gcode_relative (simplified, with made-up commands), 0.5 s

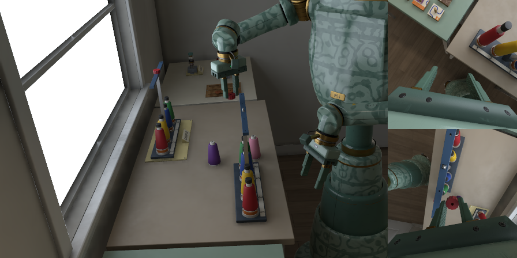R 447 -210 363, -1 -1 -100, 98 -21 0, 29. L 446 140 174, 32 -10 -94, -33 -94 -1, 70. Base. Camera 1330 859 936, -50 -74 -45, -80 60 -11

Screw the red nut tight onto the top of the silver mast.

T1 G91 G1 X21.3 Y47.4 Z0.6 A-0.3 B0.4 C15.9 S24.0
